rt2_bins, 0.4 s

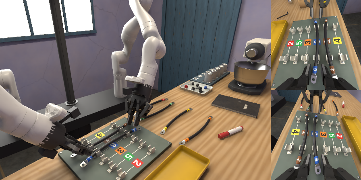R 614 -189 70, 5 65 -76, 98 12 17, 26. L 586 35 71, 19 -53 -83, -98 -13 -14, 27. Camera 1055 -333 469, -71 57 -41, 63 78 0

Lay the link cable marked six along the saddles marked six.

0 99 110 180 128 127 127 42 101 144 180 128 128 128 0
